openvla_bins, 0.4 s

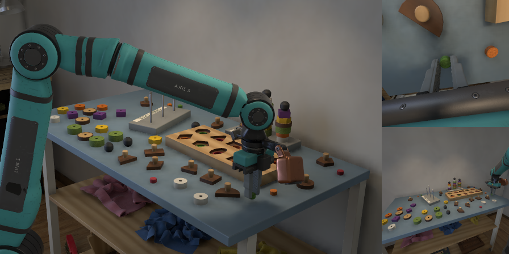R 161 170 1450, -1 94 34, 73 -23 64, 19. Camera 1512, 1 -94 -34

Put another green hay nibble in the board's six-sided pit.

137 75 162 128 128 128 37
